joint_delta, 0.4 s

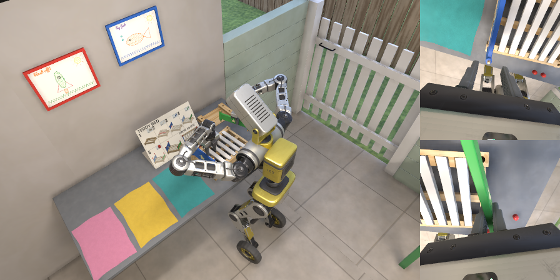R joints 107 59 -109 121 95 -83 51, 371 -230 171, 0 -1 -100, 16 -99 1, 11. L joints 119 45 -96 129 115 -88 76, 301 133 272, 0 0 -100, -12 -99 0, 45. Torso joints 400. Base. Camera -465 923 1606, 46 -48 -75, -77 -63 -7

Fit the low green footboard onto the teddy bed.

R497502504595486510732489
